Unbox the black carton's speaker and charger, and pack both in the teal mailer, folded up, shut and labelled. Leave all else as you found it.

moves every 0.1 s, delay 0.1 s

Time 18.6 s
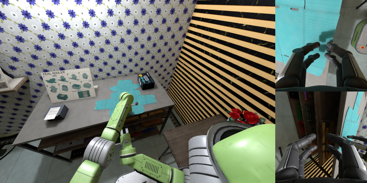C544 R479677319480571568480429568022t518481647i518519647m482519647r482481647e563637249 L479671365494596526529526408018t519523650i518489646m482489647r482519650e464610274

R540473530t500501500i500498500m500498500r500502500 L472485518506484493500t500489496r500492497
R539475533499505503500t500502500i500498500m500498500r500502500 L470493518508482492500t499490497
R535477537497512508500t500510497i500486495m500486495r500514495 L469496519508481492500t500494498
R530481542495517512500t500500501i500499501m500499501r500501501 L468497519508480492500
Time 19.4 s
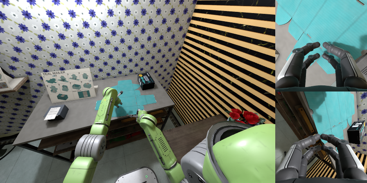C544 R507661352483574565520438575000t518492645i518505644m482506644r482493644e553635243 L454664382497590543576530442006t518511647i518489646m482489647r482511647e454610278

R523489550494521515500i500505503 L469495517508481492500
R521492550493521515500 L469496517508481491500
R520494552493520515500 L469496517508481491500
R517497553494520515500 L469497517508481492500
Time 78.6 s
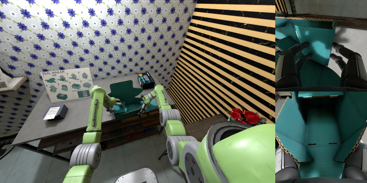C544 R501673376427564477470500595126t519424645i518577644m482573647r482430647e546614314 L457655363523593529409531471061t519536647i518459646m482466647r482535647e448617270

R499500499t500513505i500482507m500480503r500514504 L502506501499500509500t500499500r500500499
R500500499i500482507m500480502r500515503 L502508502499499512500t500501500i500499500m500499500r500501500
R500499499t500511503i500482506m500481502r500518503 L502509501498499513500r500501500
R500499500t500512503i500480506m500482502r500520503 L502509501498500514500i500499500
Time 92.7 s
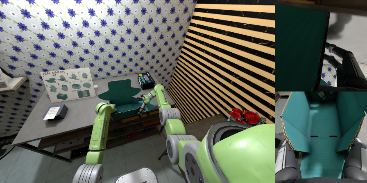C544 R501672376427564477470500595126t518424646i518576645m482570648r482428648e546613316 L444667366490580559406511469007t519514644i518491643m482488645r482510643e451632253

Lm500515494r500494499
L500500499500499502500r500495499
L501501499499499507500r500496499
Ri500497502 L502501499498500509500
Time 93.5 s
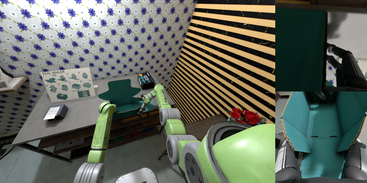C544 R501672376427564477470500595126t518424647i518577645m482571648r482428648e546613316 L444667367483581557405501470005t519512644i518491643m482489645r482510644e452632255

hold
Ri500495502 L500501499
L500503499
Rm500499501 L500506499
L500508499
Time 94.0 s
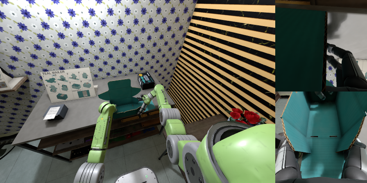C544 R501672376427564477470500595126t518424647i518576645m482571648r482428648e546613316 L444668367483581557405501470005t519512644i518491643m482489645r482510644e452632255

L500509500t500494498
L500509500501498502500i500508497
L500509500
Ri500494502m500498500 L501510499i500509497m500514493
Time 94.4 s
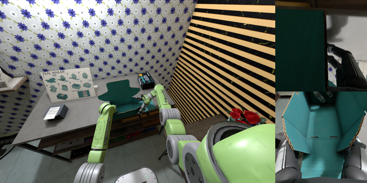C544 R501672377427565477470500596126t518424647i518577645m482571648r482428648e546613316 L444670367484581557404502471005t519511644i518490644m482489645r482510644e452632255

Rm500497500 L500512499
L500515499
L500518499t500496498m500511495r500491496
Ri500493503 L500520499
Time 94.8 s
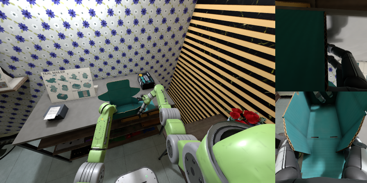C544 R501672377427565477470500595126t518424647i518577645m482570648r482428648e546613317 L444670368484581557404502471005t519511644i518490644m482489645r482510644e452632256

Ri500492503m500498501 L500522499
L500523499
Ri500491503 L500524499
Rm500497501 L500525499
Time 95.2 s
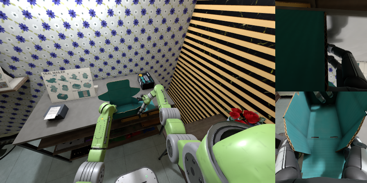C544 R500672377427565477470500596126t518424647i518578645m482571648r482428648e546613318 L444671368485581556404502471005t519511644i518490644m482489644r482510644e452632258

Ri500491503
Ri500491503
Ri500490504 L500526499
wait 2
Rm500497502
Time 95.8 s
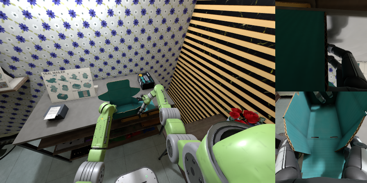C544 R500672378427565477471500596126t518424647i518577645m482571648r482428648e546613318 L444671368485581556404502471005t519511644i518490644m482490644r482510644e452632258

Ri500490504
hold
Ri500489504m500497501
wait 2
Rm500497500 L500526499501497505500t500490496i500516492m500519491r500483492
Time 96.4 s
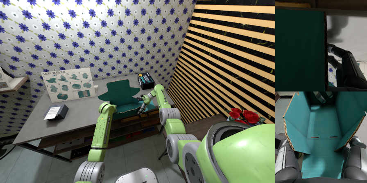C544 R500672378427565478471500596126t518424647i518576645m482570649r482428648e546613318 L444671368485581556404502471005t519511644i518490644m482490644r482510644e452632258

L500526499500497508500t500485493i500522488m500525486r500477488
L501526499500498511500m500526486
Ri500489504 L501526499500497512500i500523488r500477488
L501527499499496513500
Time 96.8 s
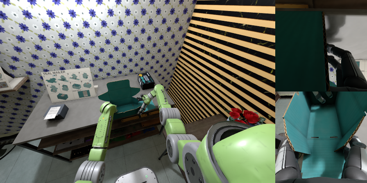C544 R501672378427565478471500596126t518424647i518576645m482570648r482428648e546613318 L444671368482581555404497473004t519509643i518489644m482490644r482510643e452632259

L501527499499495514500
L500527499501495512500
Ri500490503
Rm500501500 L497524497t500484492i500520490m500520489
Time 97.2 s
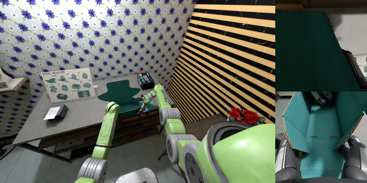C544 R500672377427564477471500596126t518424647i518574647m482568649r482428648e545613317 L444671369470579553406485469003t519512644i518493641m482495642r482514644e453631260

Ri500492502 L497525497499500502500
Ri500493502m500502500
L497526496
L496527496
Ri500494503m500501500
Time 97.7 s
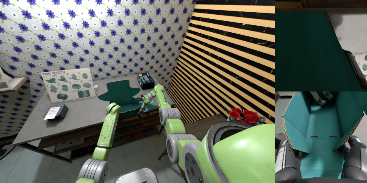C544 R500672377427564477470500596126t518424647i518574646m482569649r482428648e545613318 L444672369469578554406484469003t519511644i518493641m482495642r482514644e454632259

hold
hold
Ri500494502m500501499 L496528496
hold
hold
Ri500495502
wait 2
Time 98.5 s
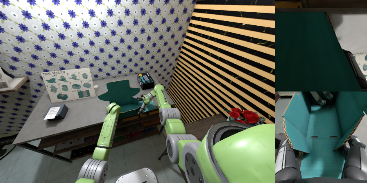C544 R500672377427564477471500596126t518424647i518575646m482570648r482428648e545613318 L444672369469578554406484469003t519511644i518493641m482495642r482513644e454632260

Ri500495502 L495522495498501499500t500488495i500514495m500515493r500478490
Ri500495501 L494517495498502497500t500491496i500511497m500511495r500481492
L494511494499502496500t500493497i500508498m500509497r500484494
Rt500502500i500498501m500501499r500500499 L494506494499502495500t500494498i500506499m500507498r500487495
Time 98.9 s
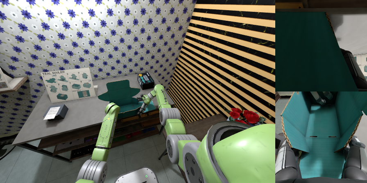C544 R500672377427564477470500596126t518424646i518574647m482570648r482428648e545613317 L444671368471579555405486470004t518512644i518492641m482494642r482513644e453632258

R496499500500500500500t500505502i500496502m500497501r500503501 L494502495499502494500t500495498i500505499m500506498r500488496
R494498499500501500500t500509503i500492503m500492503r500509503 L495499497499502493500t500495498i500504499m500506498r500490496
R493498499t500507502 L496498500498501492500t500496498i500504499m500505498r500490497
R493499499501501500500i500493502m500493502r500511503 L497497503498501491500i500503499m500505499r500491497
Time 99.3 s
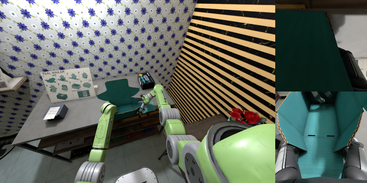C544 R499672376427564477471501596123t518430648i518569648m482568649r482428647e546613315 L443671366480582554404494472006t518513645i518492643m482493643r482513645e453632256

R493499500501502500500t500502500 L497497504499501491500i500502500m500504499
R492499499t500503501i500492502m500492502r500511503 L499497504499501492500i500501500r500492497
R493499498t501504501i500490502m500491502r500511503 L500497502499501495500
R494500498t501506502i500489503 Lr500493498
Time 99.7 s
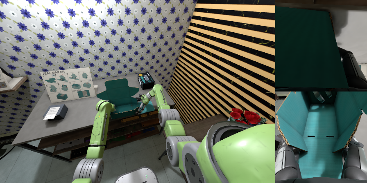C544 R497672377427565479473500596122t517430648i518568649m482566649r482432649e545614314 L442670368489584552404504473007t518516646i518493643m482492644r482513645e451630259

Rr500507502 Lm500504499
Rm500495501r500506502
R496500497i500491502m500496501 L502500500500500498500
L502499500501500496500
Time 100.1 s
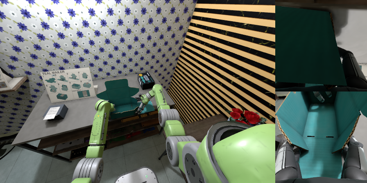C544 R497672377427565479473500596121t518430648i518566649m482564649r482434649e545614314 L442670368489585552404504473007t518516646i518493643m482492644r482514645e450630259

Rt501505501i500493502m500498501r500504501 L502499499501500496500
Rt501503501i500495502m500499501r500502501 L502499499501500496500
Ri500497501m499500500r500501500
Rt502501501i499497501m499501500r499499500 L503499500500500499500
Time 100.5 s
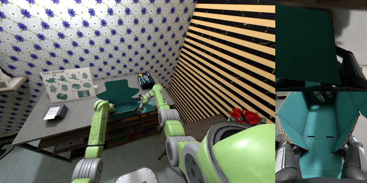C544 R497672377427565479473500596121t518430648i518567649m482565650r482433649e545614314 L441670368493584553404509473008t518517646i518493643m482492644r482513645e450630259

Rt502503501i499496501r499500500 L504500500499500504500
Ri499495501m500498500r499501500 L505501500498500509500m500504498r500494498
Rt501508502i499491502m500493501r499506501 L505501500497500512500
R497500499500501501500i499490502m500493501r499507502 L505501500496500511500
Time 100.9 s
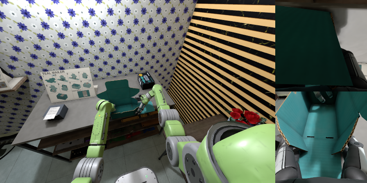C544 R497672377427565479472500596123t518428647i518567649m482565650r482432648e545614314 L442670368486585551404500473007t518516646i518493643m482492644r482514645e451630259

Rt501509502i499489502m500494501r499508502 L504501500498500507500
Rt501508502i499490502r499506502 L503500499
R497499498t501506502i499494502m500498501r499504501
Rt501504501i499497501m500501500r499501500
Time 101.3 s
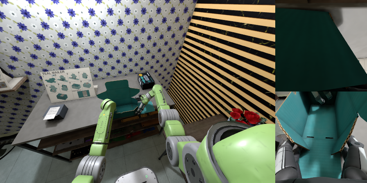C544 R496672377426564479473500596121t518429647i518566649m482562650r482433649e544614314 L442670368478584549404491473007t518515646i518493643m482493643r482515646e452629261

Rt501503500i499499500m500503499r499499499
Rt501502500i499500500m500504499r499497499
Rt501502500i499501499m500504498
Rt501502501m500504498r500497499
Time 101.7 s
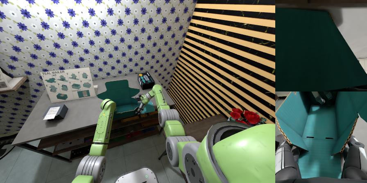C544 R496672376426564479473500596124t518427646i518567648m482566649r482431648e545614314 L442670369478584549404491473006t518515646i518493643m482493644r482515646e453629261

Rt501502501i500502499m500503499r500499500 L502501499
Rm500503499r500499500 L502504499
Ri500502500 L502506498
Rr500499500 L501508498
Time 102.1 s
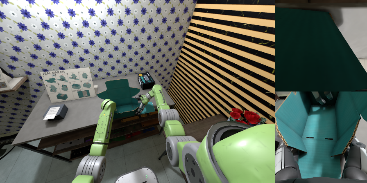C544 R496672376426564479472500596126t518425646i518569647m482569647r482430648e544614314 L442671369478584550404491473006t518515645i518493643m482493644r482514645e453629261

Rt501503501m500501500 L501511498
L501512499
Rt501505502i500496501m500497501r500503501 L502511499
Rt501507503i500493502m500493502r500506502 L502512498
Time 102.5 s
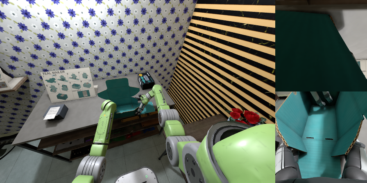C544 R496672377426564479472500596126t518425646i518571647m482571647r482429648e544614315 L442673369478584550404491473006t518514645i518492643m482492644r482514645e453630261

Rt501508503i500491502m500492502r500507502 L502515498
Rt501509503i500490503m500493502r500508502 L502516499t500495499r500492497
Rt501510503i500488503m500494502 L501519498
Rt501509502i500489503r500504501 L501521498
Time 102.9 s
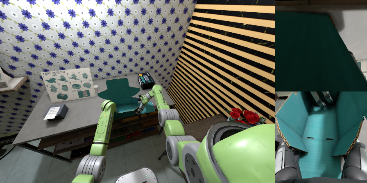C544 R496672377426564479472500596126t518427647i518571647m482563649r482433649e544614316 L442674370479584550404492474006t518515645i518493642m482492644r482514645e452630263

Rt501507502i500490503m500499500r500503501 L501523498
Rt501505501i500492502m500501499r500501500 L501524498
Rt501504502i500494502m500503499r500499500 L501525498499499501500
Rt501503501i500495502m500504499r500497499
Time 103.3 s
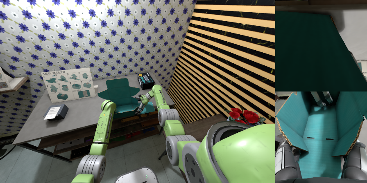C544 R496672377426564479472500596126t518428646i518571647m482563649r482434649e544614317 L442674371480584550404492474006t518515646i518493641m482492643r482514645e452630264

Rt501502501i500496501m500505499 L501526497
Ri500496501r500496499
Rt501501501i500497501m500503499r500498500 L501527497
Rm500502499r500499500
Rt501503501i500495502m500501500r500502500
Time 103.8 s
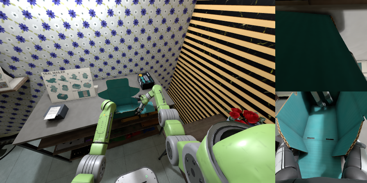C544 R496672378426564479473500596126t518426646i518572647m482568648r482430648e544614317 L442674371480584550404492474006t518515646i518493641m482493643r482514645e452630264

Rt501506501i500489503m500495501r500507501
Rt501510503i500484505m500489503r500511503
Rr500510503
Rt501508502i500488503m500495501r500504501
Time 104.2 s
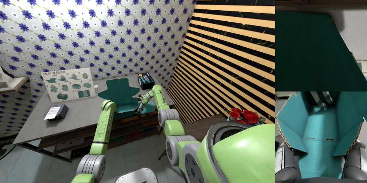C544 R496672378426564479473500596126t518426646i518571647m482565649r482435649e544614316 L442674371480584550404492474006t518515646i518493641m482493643r482514645e452630264

Rt501506502i500490503m500501500r500501500
Ri500491502r500499499
Rt501504502i500494502m500506499r500496499 L501525497t500497499i500500501m500502500r500495499
Rt501503501i500495501m500506498r500494498 L501521497t500499500i500500501m500501500r500499500
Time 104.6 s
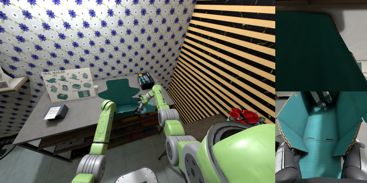C544 R496672378426564479473500596126t518426646i518571647m482561650r482436649e544614317 L442674371480584550404492474006t518515646i518493641m482493643r482514645e452630264

Ri500497501m500506498 L501517497t500501500i500499500m500499500r500501500
Rt501503501m500505498 L501513497t500502500i500498501m500498500r500501500
Ri500498501 L501508498t500503500i500497501m500497500r500502500
Ri500499500m500503499r500498500 L501504498t500503500i500496501m500497500r500502500
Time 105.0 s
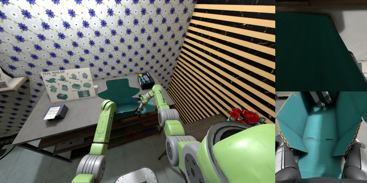C544 R496672377426564479473500596126t518425646i518571647m482568648r482431648e544614315 L442674370480585549404492474007t518517646i518494640m482491644r482516646e452630263

L501501498t501508500i500486503m500489501r500508500
Ri500497501m500500501r500501501 Li500481505m500488502
Rt500508503i500492503m500494502r500506502 Li500478506m500488502
Rt500509503i500489503m500491502r500509502 Lt500502501i500477507r500503501
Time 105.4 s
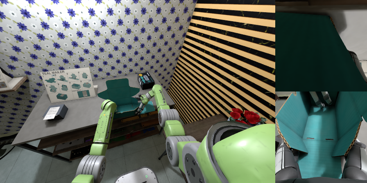C544 R496672377426564479472500596126t518425646i518571647m482570648r482430648e544614314 L443673369479585549404491474022t519524646i518486641m482481645r482523646e452630261

Rt500511503i500487503m500490502r500510502 Li500477506m500496501
Rt501510503i500487503m500492502r500508502 Li500478506r500501501
Rt501508502i500491502m500497501r500505501 Li500479505
Rt501505501i500494501m500502499r500501500 Li500479505
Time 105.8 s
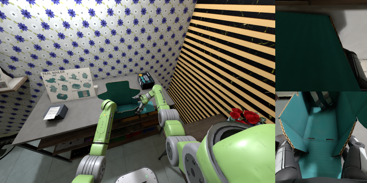C544 R496672377426564479472500596123t517429647i518568648m482560650r482436649e544614315 L442673369479584549404491474032t519525647i518478645m482476646r482525647e452630262

Rt501503501i500497501m500506499r500497499 Lm500499500
Rt501502501i500498501m500507498r500495499 Li500480504
Rt501502501i500499501m500506499r500494499 Li500480504
Rt501502501i500500501m500505499 Li500480503
